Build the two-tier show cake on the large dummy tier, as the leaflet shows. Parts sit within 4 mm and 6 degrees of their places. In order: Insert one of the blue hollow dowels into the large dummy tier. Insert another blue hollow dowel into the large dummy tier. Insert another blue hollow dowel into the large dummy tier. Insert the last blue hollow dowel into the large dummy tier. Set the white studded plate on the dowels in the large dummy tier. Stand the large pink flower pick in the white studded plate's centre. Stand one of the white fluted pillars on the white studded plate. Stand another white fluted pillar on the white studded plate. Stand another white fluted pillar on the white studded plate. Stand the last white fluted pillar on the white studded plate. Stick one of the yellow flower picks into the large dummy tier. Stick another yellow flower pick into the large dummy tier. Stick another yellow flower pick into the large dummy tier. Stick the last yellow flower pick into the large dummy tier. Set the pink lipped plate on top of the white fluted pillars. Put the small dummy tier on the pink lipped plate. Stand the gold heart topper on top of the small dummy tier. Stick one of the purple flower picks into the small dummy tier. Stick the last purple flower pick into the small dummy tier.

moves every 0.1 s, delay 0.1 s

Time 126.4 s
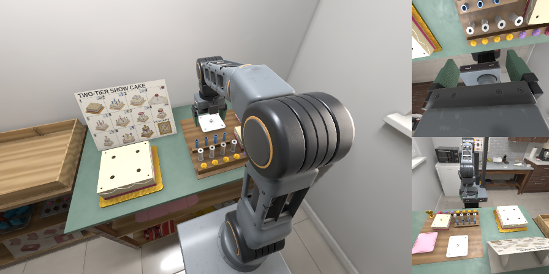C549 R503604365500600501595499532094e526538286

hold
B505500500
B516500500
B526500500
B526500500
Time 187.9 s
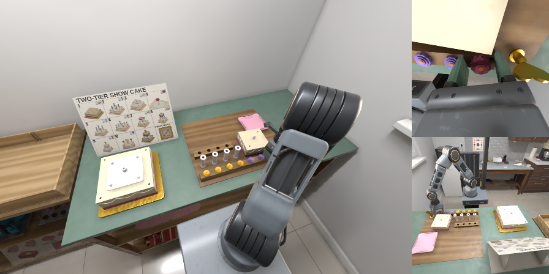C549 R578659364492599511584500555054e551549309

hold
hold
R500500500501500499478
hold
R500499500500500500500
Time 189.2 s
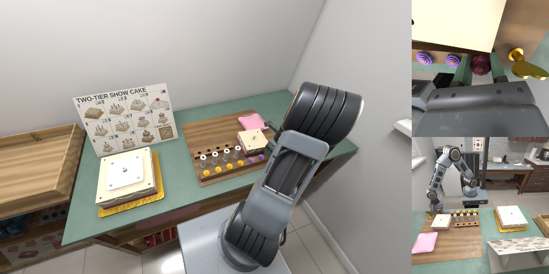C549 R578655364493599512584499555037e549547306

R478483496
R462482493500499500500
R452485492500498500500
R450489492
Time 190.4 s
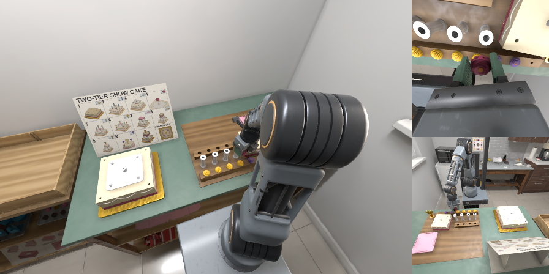C549 R534643357493599512582499557037e530538286

R436494489500499501500
R436494489499499501500
R436494490499498501500
R435494490500498501500
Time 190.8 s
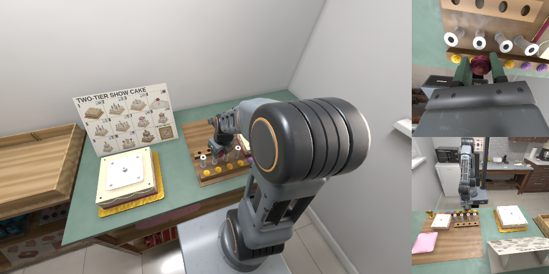C549 R507640352493599512581498559037e527538283

R435495489
R436495489500499501500
R436494489500498501500
R437494489
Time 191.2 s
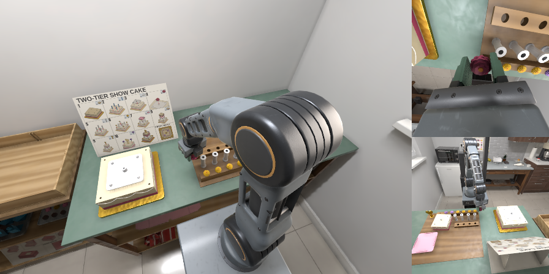C549 R475638346493599512579498561037e520538286

R442495491499498501500
R450496492
R460497494
R468498495
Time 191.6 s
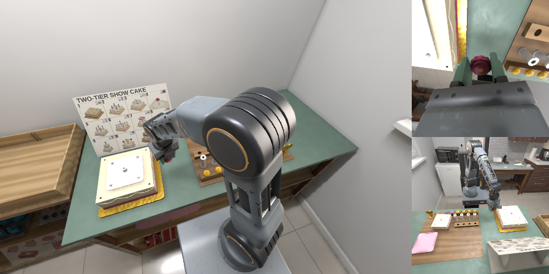C549 R455636343492599511578499562037e511541290

R476498497500499501500
R478498497
R468497495
R455497493500499500500
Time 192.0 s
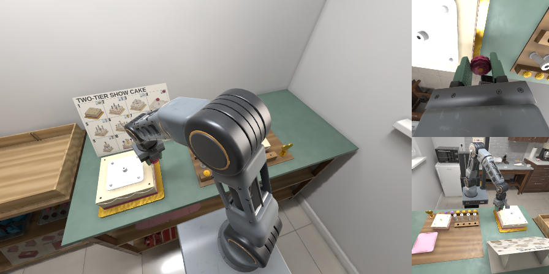C549 R443635341491599511578500563037e504543292

R450498491
R452499491500499500500
R459501493500498501500
R468503495
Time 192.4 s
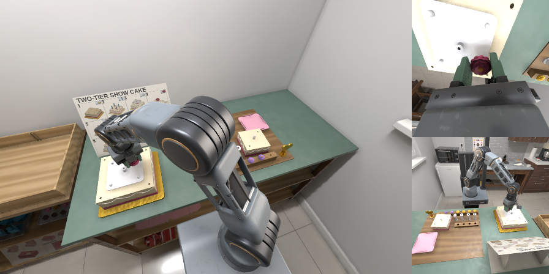C549 R423634337492599511577499564037e492550294

R480504497
R489505499
R496503500
hold
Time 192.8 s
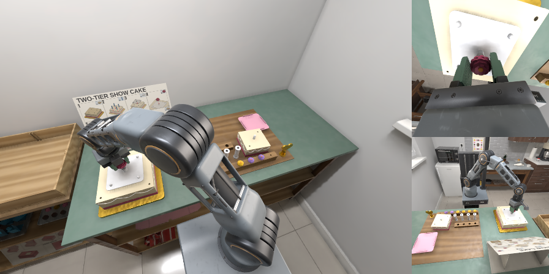C549 R415636336491599511576500565037e488553295

hold
hold
R500501500
R500503500
R500505500500499500500
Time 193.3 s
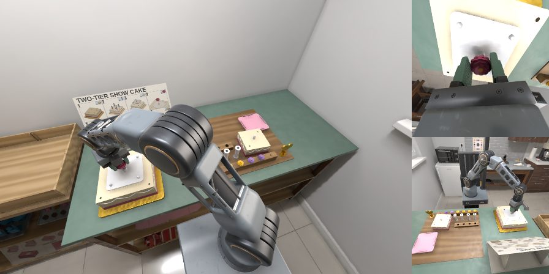C549 R415636336491599511576500565037e488553295

R500505501
R500505501
R500505501
R500505500
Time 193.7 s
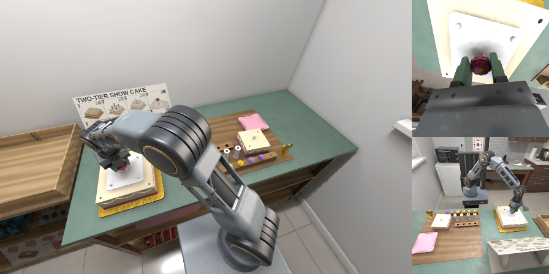C549 R414639336491599511575500566037e487553296

R500506500
R500506500
R500506500
R500505500
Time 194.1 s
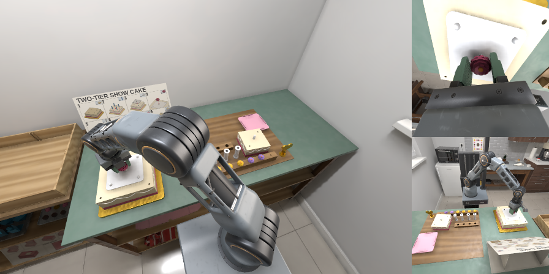C549 R414641336491599511575500566037e486554296

hold
R500500500
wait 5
R500500500500500500516
hold
hold
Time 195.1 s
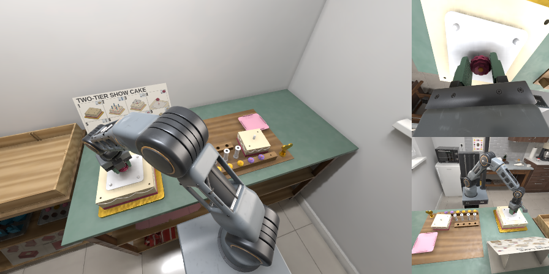C549 R414642336491599511575500566037e486554296

hold
hold
hold
R500499501
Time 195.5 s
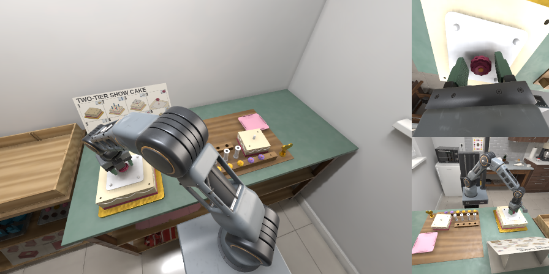C549 R414642336491599511575500566053e486554296

R500492501
R500485500
R501483499
R504485500
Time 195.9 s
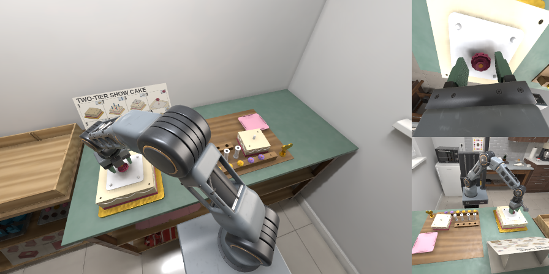C549 R414637336491599511575500566053e487553295

R515486501
R529488503499500500500
R543492506499501499500
R552499509499502499500
